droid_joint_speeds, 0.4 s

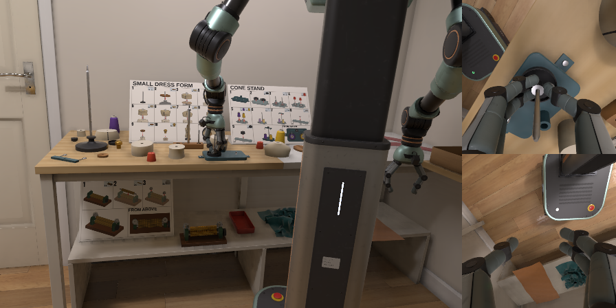R joints -43 2 98 2 -54 -90, 111 -246 767, 0 0 -100, 0 100 0, 59, tips 0 -39 145, 12 38 146, -12 38 146. L joints -22 29 85 31 -64 -126, 265 423 795, 0 -1 -100, 55 84 0, 7, tips 0 14 144, 12 -8 146, -12 -11 146. Torso joints 914. Base. Camera -1032 174 1151, 95 13 -27, 15 -99 6

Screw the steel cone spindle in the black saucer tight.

[0.00, 0.00, 0.00, 0.00, 0.00, 0.00, 0.53, 0.000, 0.000, 0.000, 0.000, 0.000, 0.000, 0.000, 0.000, 0.000, 0.02, -0.01, -0.01, -0.01, -0.02, -1.55, 1.00, 0.000, 0.000, 0.000, 0.000, 0.000, 0.000, 0.000, 0.000, 0.000, 0.000, 0.000, 0.000, 0.000]
